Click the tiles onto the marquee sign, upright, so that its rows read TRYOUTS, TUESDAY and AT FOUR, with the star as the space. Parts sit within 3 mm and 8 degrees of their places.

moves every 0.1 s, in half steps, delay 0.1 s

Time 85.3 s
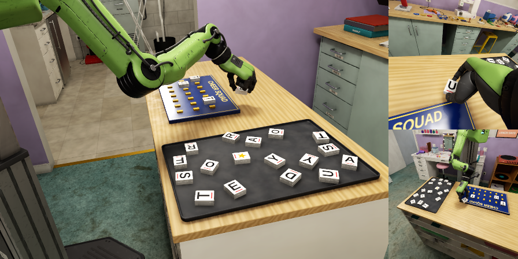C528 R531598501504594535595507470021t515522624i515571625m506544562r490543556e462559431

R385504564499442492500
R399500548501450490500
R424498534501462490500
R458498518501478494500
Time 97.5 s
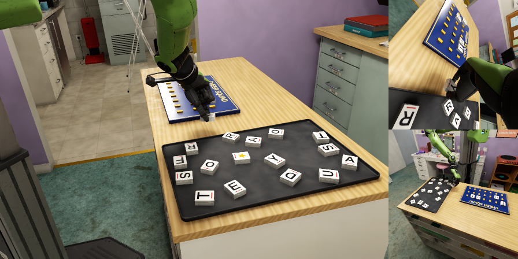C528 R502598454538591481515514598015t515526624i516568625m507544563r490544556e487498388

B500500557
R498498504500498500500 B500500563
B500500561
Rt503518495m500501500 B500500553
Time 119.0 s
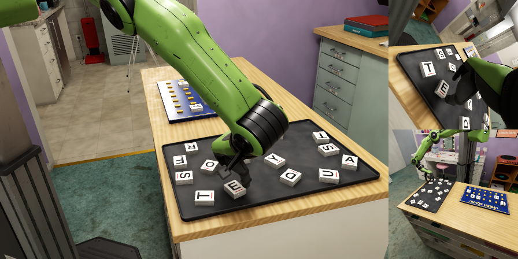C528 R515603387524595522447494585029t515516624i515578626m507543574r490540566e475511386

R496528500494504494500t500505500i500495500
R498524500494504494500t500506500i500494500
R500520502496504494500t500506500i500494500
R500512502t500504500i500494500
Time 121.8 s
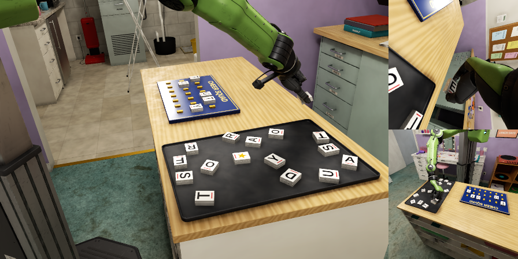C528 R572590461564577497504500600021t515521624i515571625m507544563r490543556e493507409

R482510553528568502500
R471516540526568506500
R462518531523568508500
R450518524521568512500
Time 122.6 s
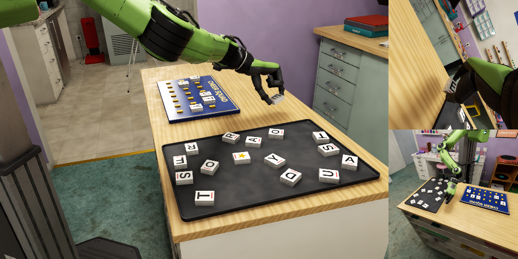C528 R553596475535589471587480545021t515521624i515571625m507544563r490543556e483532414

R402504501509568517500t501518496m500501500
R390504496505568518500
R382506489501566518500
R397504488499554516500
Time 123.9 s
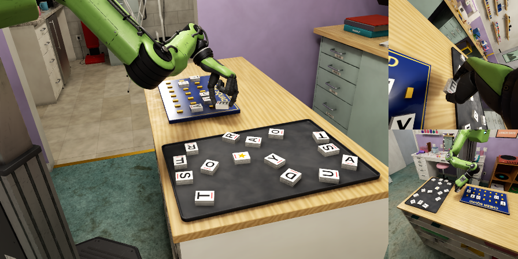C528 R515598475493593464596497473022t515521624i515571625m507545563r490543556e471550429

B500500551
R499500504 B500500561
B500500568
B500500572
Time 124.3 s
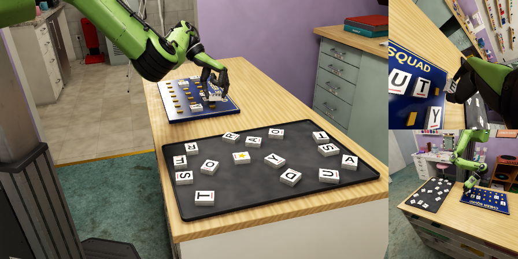C528 R510598494498593464599497486022t515521624i515571625m507545563r490543556e472550442

B500500573
B500500570
B500500563
B500500553
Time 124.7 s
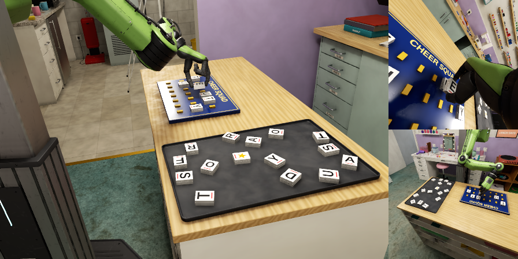C528 R495598522506593464600497507022t515521624i515571625m507545563r490543556e470550463

B500500541
B500500527
R501500498t500518496 B500500512
hold
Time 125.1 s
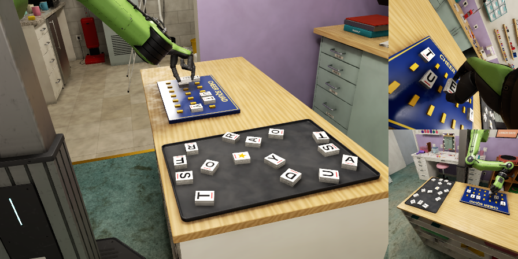C528 R484598538510593465598497520022t515521624i515571625m507545563r490543556e467550476

hold
hold
R498500499
hold
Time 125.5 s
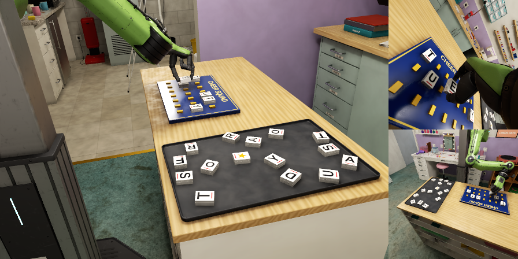C528 R484598538511593465598497521022t513521624i515571625m507545563r490543556e467550476

hold
hold
R499516502501502503500
R499530502502504504500
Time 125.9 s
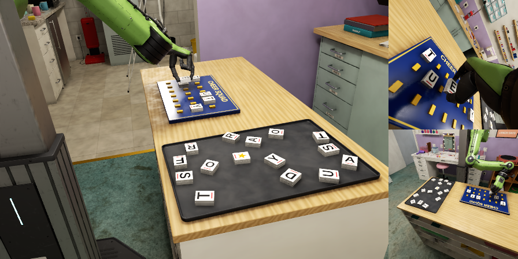C528 R484598538510593465598497521022t513521624i515571625m507545563r490543556e467550476

R499532502502504504500
R500524500
R500516500503500502500
R500512500t502513497i502488497
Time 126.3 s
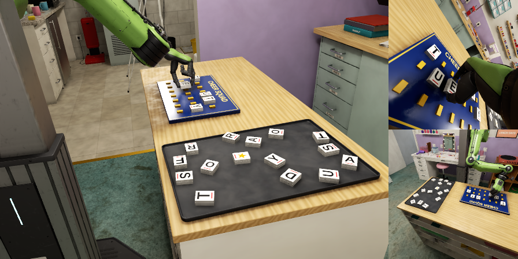C528 R484604538507594466598499518022t513521624i515571625m507545563r490543556e465552476

R500510500t501505499i501496499
R500510500502500501500t500499500i500501500
Rt500498500i500502500
R498504499t500497500i500502500
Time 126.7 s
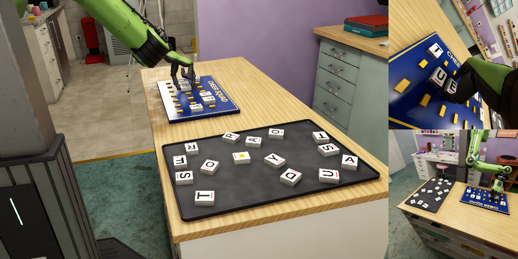C528 R484607538506594468598500518024t514520624i515573625m507545563r490543556e464553475

R498500499
R500496500i500501500
R499484502498500499500
R497474501497500498500m500500501r500500501
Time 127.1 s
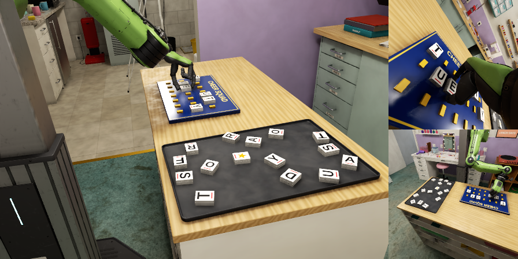C528 R484606538507594468598499518027t513518624i515574625m507545563r490543556e464553475

R487476499496502500500t501500500i500501500m500499505r500499505
R476486497498504503500m500500506r500497506
R469496497497506505500m500500506r500498507
R468502494496506507500m500500506r500499505
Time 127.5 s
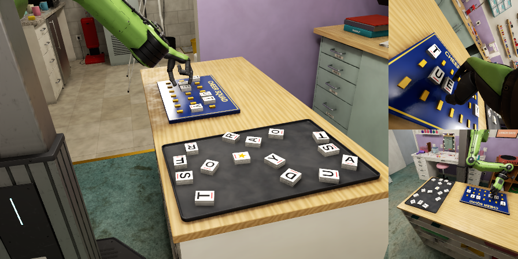C528 R480602537505594465599500516027t514518624i515575625m507545568r490540561e464553476

R479514496497504505500r500500504
R489526498498502506500m499499503
R495530497497500505500
R493536496497500505500
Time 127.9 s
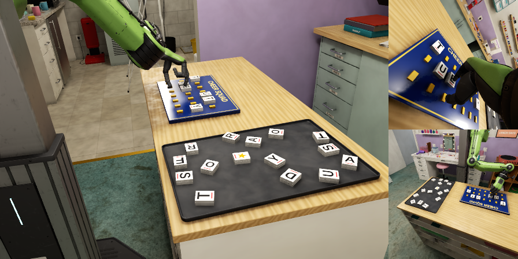C528 R476604537502593464599504514027t514518624i514577624m506544574r490540566e461554477

R496538495i502499501
R496534495
R497518498498500503500i503498502
R498500499499500502500
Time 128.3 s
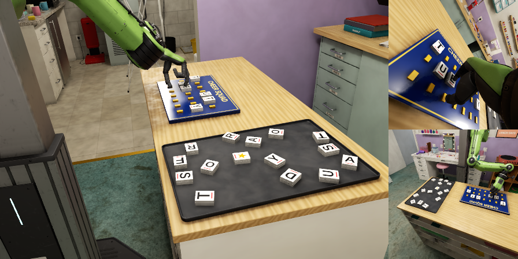C528 R476604537502593464599503515027t514518624i514576624m506543573r490540566e461554477

R497478501501498498500
R494460501503496495500
R493468500i499500500
Ri499501499
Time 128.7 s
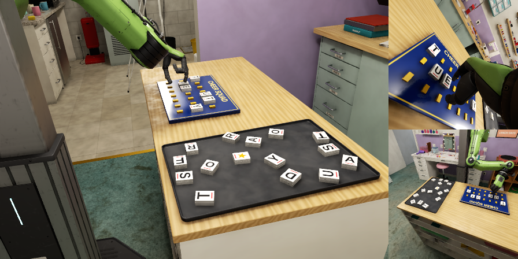C528 R477598536506594466599500517026t514518624i516575626m506544574r490540566e464553476

Ri499501499m500500501
hold
hold
hold
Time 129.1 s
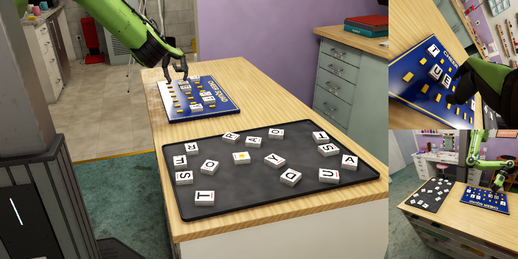C528 R477598537505594465599500517027t514518624i516576625m506543574r490540566e464553476

B496500504
B486500514
B471499528
R501496496 B456498542
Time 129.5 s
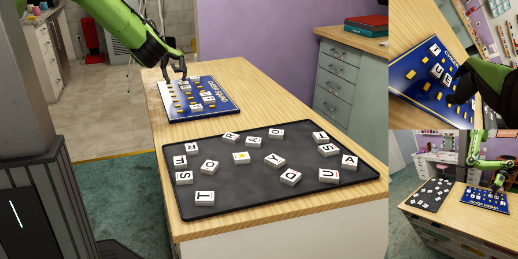C528 R474598536506594465598500519027t514518624i516576625m506544574r490540566e463553475

B446498550
B442497553
B443497554
R499502504 B449498549
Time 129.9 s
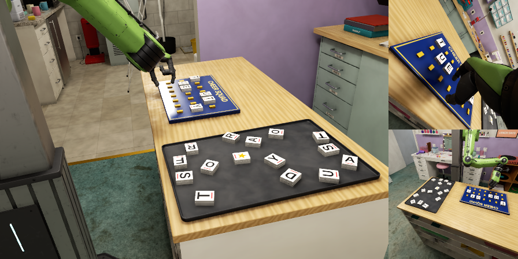C528 R464597527512594467594500534027t514518624i516576625m506544574r490540566e462553467

B459498538
R500502503500500500500 B472499526
B487500511
B496500495
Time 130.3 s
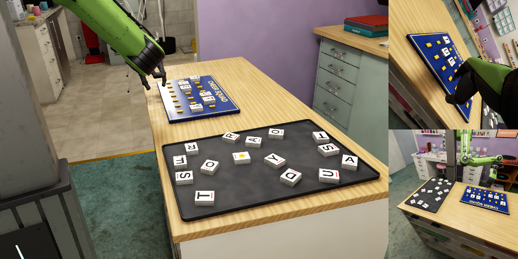C528 R458597520515594469590500543027t514518624i516576625m506544574r490540566e462553460

B497500482
B492500469
R503500494 B487500457
R504498490 B484500446
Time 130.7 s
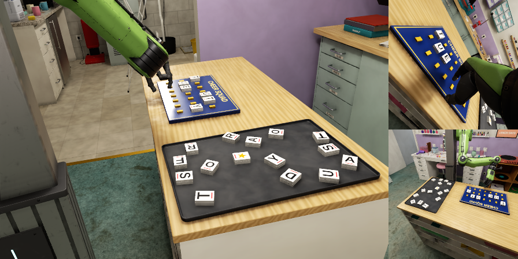C528 R466598515513594467593500538027t514518624i516576625m506544574r490540566e466553454

B481501437
B479501430
B478501425
B477501423
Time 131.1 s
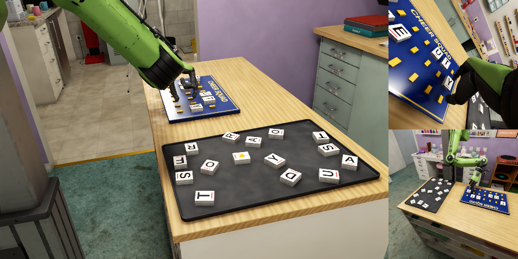C528 R489598488507594466598500519027t514518624i516576625m506544574r490540566e476553431

B477502422
B478502423
B479501429
B481501438
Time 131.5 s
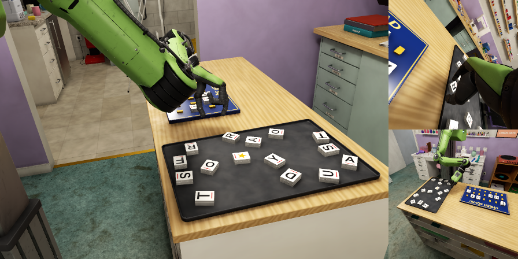C528 R509598453499594465600500497027t514518624i516576625m506544574r490540566e483553400

B484501446
B487501456
B490500469
B494500483
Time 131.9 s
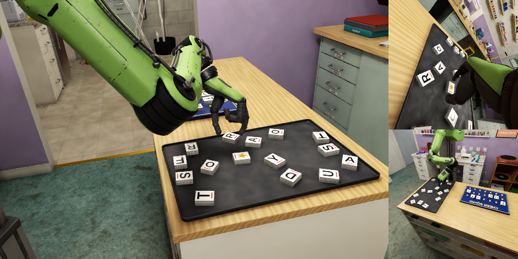C528 R517598427493594466598500482027t514518624i516576625m506544574r490540566e484553376

hold
R499500504
hold
hold
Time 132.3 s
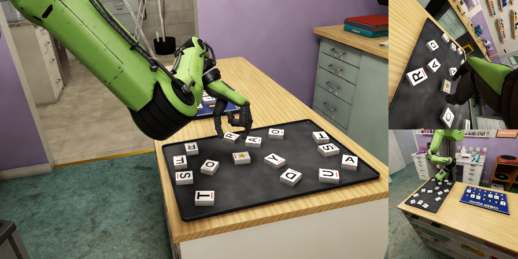C528 R517598424493594466598500480027t514518624i516576625m506544574r490540566e483553372

hold
R525496477505502487500t501498500i500502500
R551494457509504473500
R563490450513502468500
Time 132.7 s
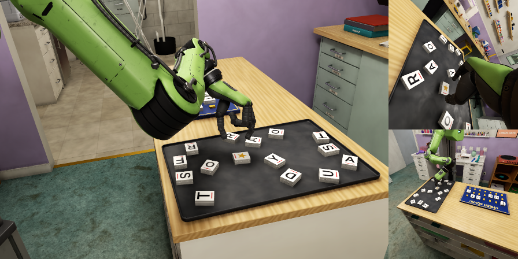C528 R523597420501595469597491478029t515517624i516577625m506544574r490540566e487549366

R561486453515498468500
R555480460516494471500
R550478467518492473500
R542476476521488476500
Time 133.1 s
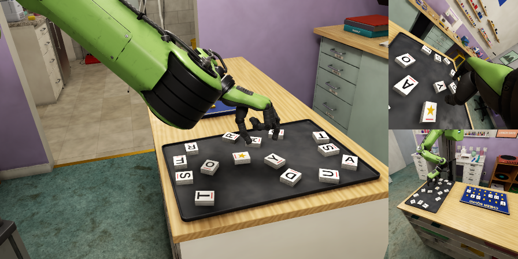C528 R536594412523595481594473479029t515516624i516578625m506544574r490540566e495536354

R532478484522484480500
R518482493523480488500
R504490503524478495500
R486500509522478504500
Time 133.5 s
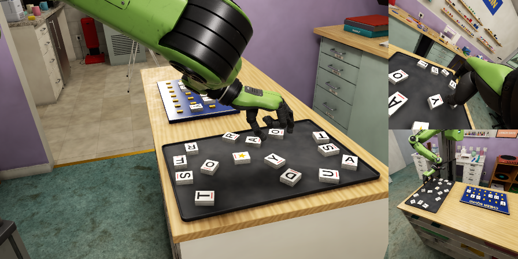C528 R541590410534594499593466486030t515516624i516578625m506544574r490540566e502521349

R469508510520478512500
R453518509516480520500
R444526505513482525500
R435534497508486530500
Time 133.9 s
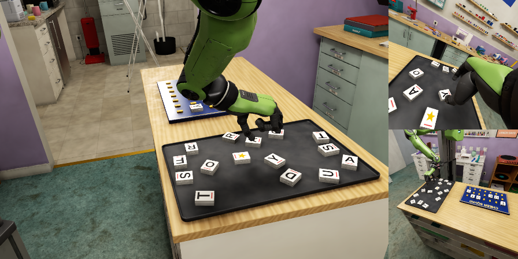C528 R534592413523596517597477497030t515516624i516578625m506544574r490540566e510502354

R432534492504490529500e512474531
R455522493502496519500e505488515
R483508494500498508500e503494507
Re500498502
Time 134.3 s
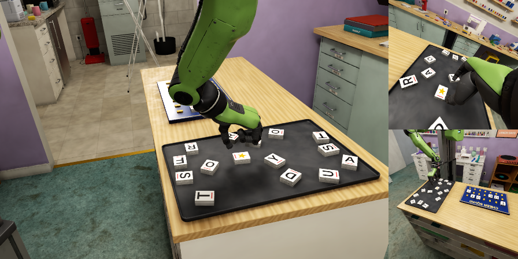C528 R522598412506597521600493503030t515516624i516578625m506544574r490540566e514495361

hold
hold
hold
R502508509502498500500
R503518517504496503500
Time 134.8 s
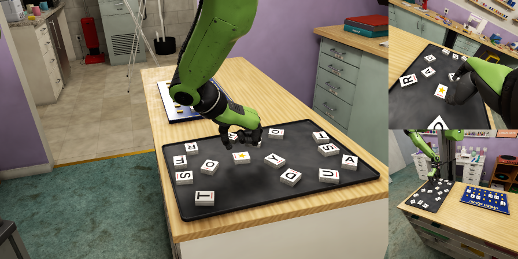C528 R522598412506598521600494503030t515516624i516578625m506544574r490540566e514495361

R500522518505496505500
R502522519505496505500
R503522517505494505500
R501522515505494507500
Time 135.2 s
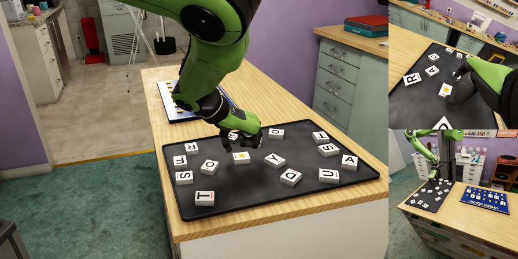C528 R522602415502597524600496506030t515516624i516578625m506544574r490540566e506509346

R503522507
R502524500t500504500i500496500
R500524500t500505500
R500520502i500496500
